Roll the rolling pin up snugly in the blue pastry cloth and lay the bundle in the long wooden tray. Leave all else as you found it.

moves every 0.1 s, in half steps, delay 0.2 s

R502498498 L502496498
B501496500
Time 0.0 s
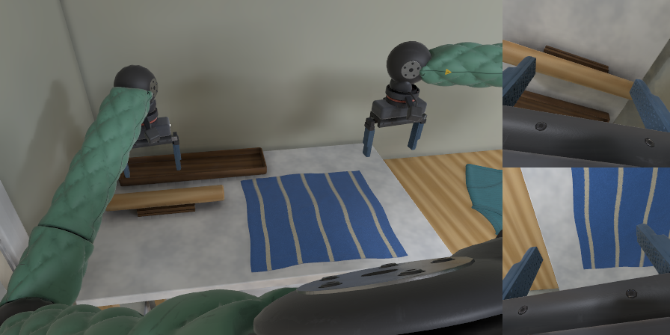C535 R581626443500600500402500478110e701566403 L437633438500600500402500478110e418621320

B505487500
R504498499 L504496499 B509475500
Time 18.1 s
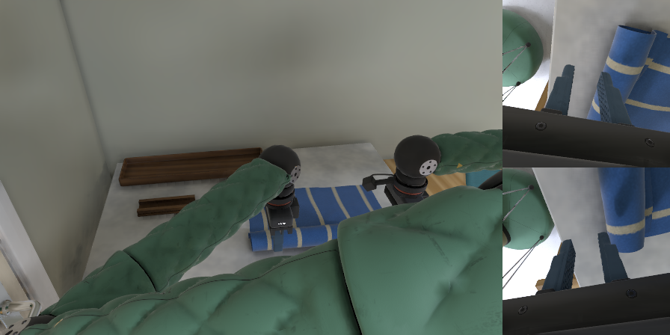C535 R582664411500600500491500600028e707611426 L510664405500600500491500600028e434608305

R502516502 L502516502
R501530506 L501530506
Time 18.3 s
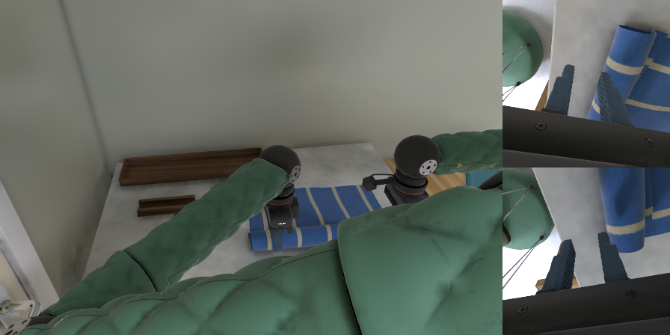C535 R582664412500600500491500600028e707611426 L510664405500600500491500600028e434608305

R500522526 L500520526
R498500548 L498498548
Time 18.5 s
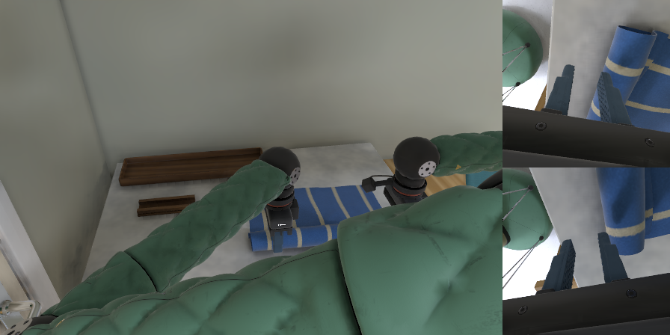C535 R582666412500600500491500600028e707611426 L510666406500600500491500600028e434608305

R496490560 L496490560
R496496564 L496496562
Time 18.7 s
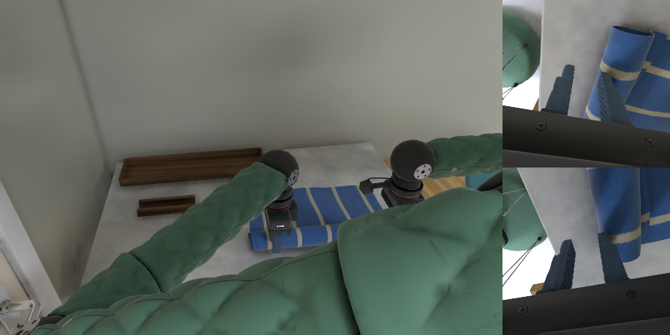C535 R581668416500600500491500600028e707612425 L510668409500600500491500600028e436610306

R496502564 L496502562
R496504562 L496504562
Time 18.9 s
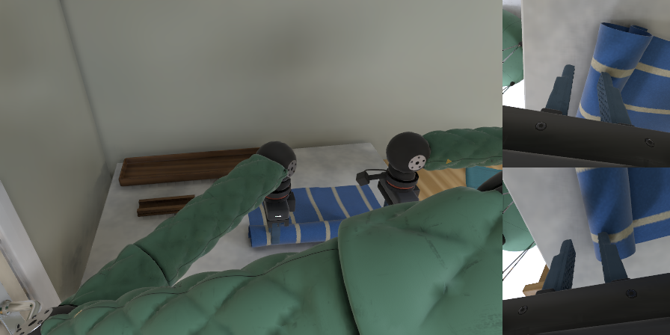C535 R581667422500600500491500600028e707610426 L509667416500600500491500600028e437611311

R496506560 L496504560
R496504560 L496502560
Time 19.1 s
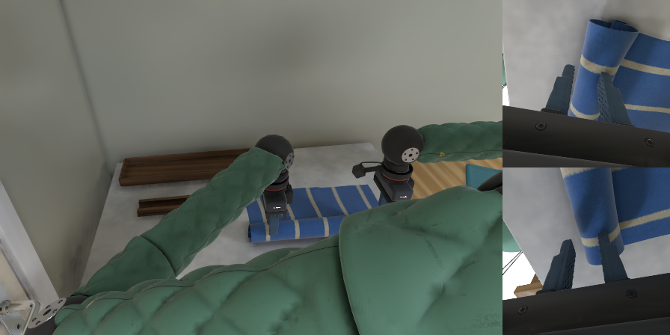C535 R580666429500600500491500600028e706608428 L508667423500600501491499600028e439613315

R496500560 L496498560
R498496562 L496496562500500500497
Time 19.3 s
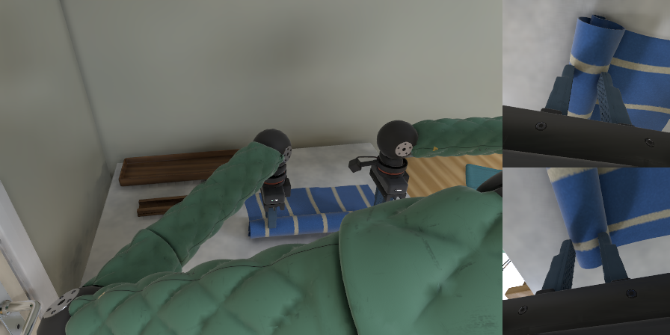C535 R579667435500600500491500600028e705607428 L508668429500600500491500600029e442615320

R499502559 L496502560
R497504556 L497502556
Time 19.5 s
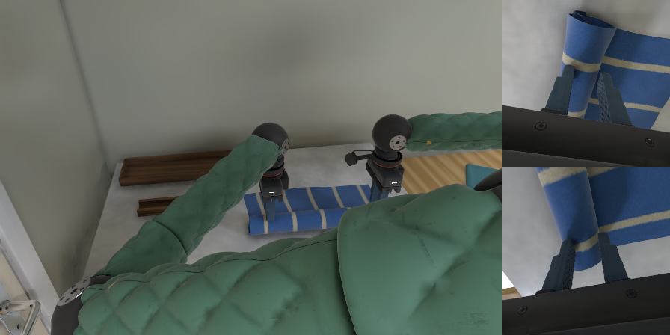C535 R579667442500600500491500600028e705606429 L507667436500600500491500600029e444616325

R498490536 L498488536
R501474506 L503474509
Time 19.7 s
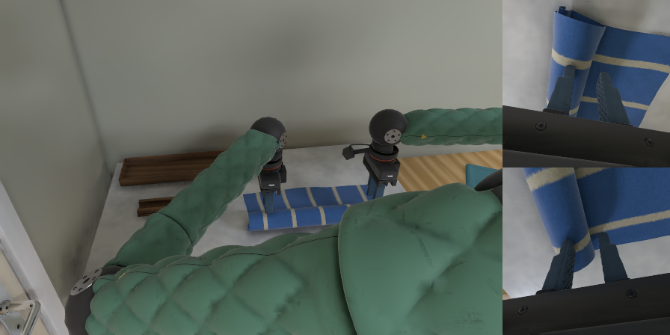C535 R578667448500600500492500600028e704605430 L507667442501600499491501600026e446616330

R504470460 L504470460
R509478420 L509478418
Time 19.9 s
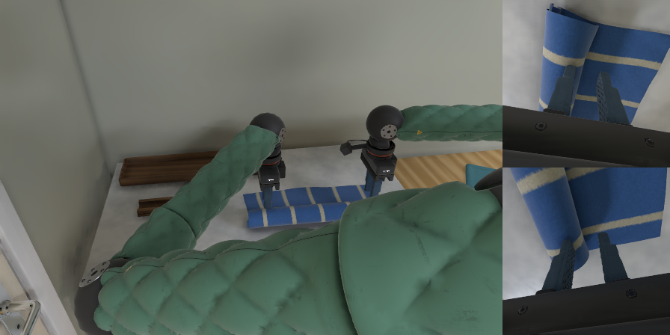C535 R578666452500600499491501600028e703604431 L506666446500600499491501600026e448617334

R512494399 L512492399502500500503
R511502407 L513500409
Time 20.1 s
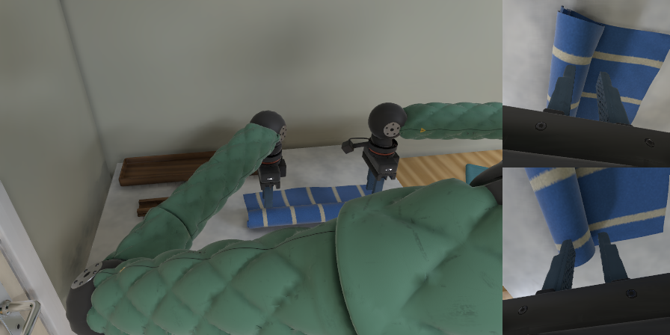C535 R578663447500600500491500600028e703603431 L507663440500600500491500600026e446615331

R507506442 L507506442
R505504481 L503504480
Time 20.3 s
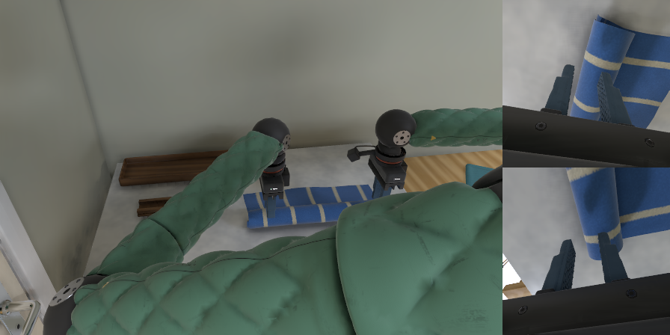C535 R579663436500600501491499600028e705604430 L508663430500600501491499600029e442614324

hold
hold
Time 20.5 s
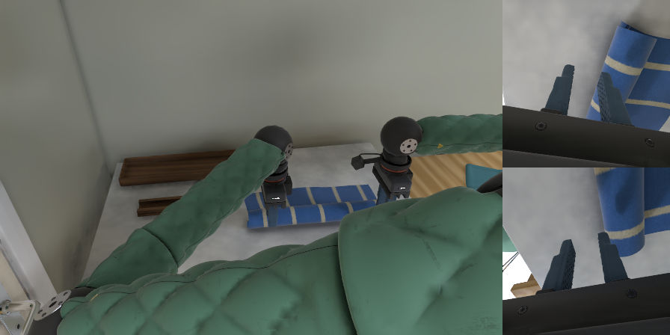C535 R580663431500600501491499600028e706606429 L508663425500600501491499600029e440613319

hold
hold
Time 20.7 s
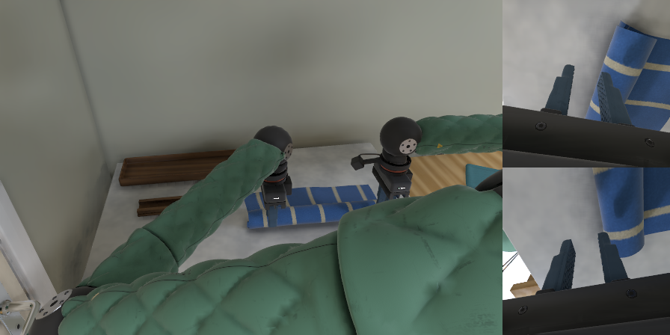C535 R580664432500600500491500600028e706606429 L508664426500600500491500600029e440613319

R503514496 L503512496
R501530504 L502528502
